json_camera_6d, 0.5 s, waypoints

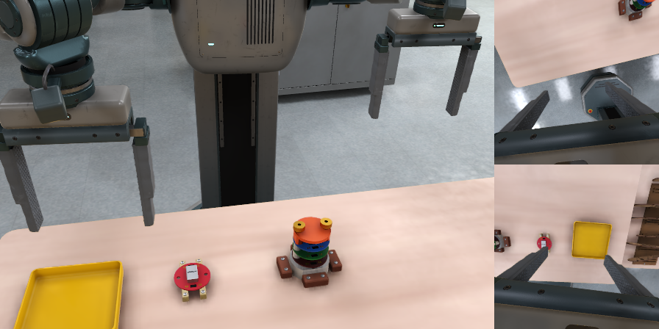R -193 64 596, 0 83 55, -100 4 -7, 128. L 288 -97 826, 0 83 55, -100 4 -7, 128. Camera 532, 0 -84 -55
{"right": {"position": [-0.193, 0.064, 0.596], "rotation": [0.079, 0.549, -0.832, -0.997, 0.043, -0.067], "gripper": 0.128}, "left": {"position": [0.288, -0.097, 0.826], "rotation": [0.081, 0.549, -0.832, -0.997, 0.043, -0.068], "gripper": 0.128}}

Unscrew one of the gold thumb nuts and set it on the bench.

{"right": {"position": [-0.180, 0.059, 0.604], "rotation": [0.096, 0.549, -0.830, -0.995, 0.052, -0.081], "gripper": 0.048}, "left": {"position": [0.274, -0.087, 0.810], "rotation": [0.018, 0.552, -0.834, -1.000, 0.008, -0.016], "gripper": 0.048}}
